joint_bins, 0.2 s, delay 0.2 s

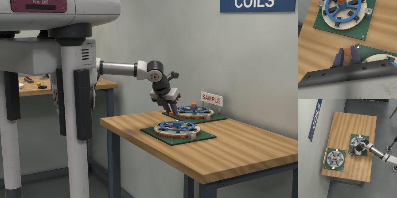R joints -65 98 91 115 114 68 -64, 807 65 55, 57 5 -82, 11 -99 1, 23. Torso joints 579. Base. Camera -518 -915 441, 75 63 -20, 64 -77 0

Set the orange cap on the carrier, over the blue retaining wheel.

127 132 120 145 124 133 121 0 128 128 128 128
